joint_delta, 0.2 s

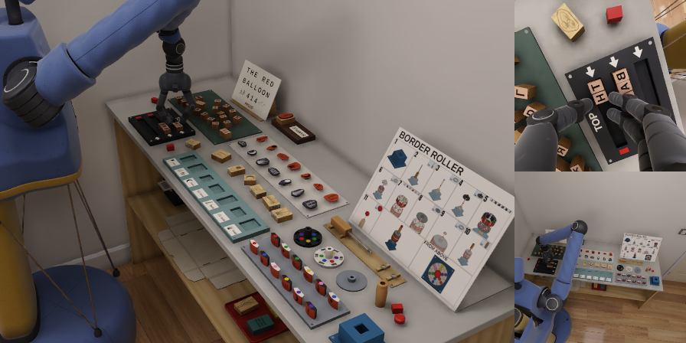R joints 124 5 -117 123 -53 20 40, 519 103 41, -4 -4 -100, -97 26 3, 24, tips 0 -24 176, 15 23 178, -15 23 178. Torso joints 534. Base. Camera 147 -1937 1065, 27 81 -52, 95 -32 0

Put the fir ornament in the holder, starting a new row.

R509505507501496512499499t500500500i500500500m500500500 B500500500
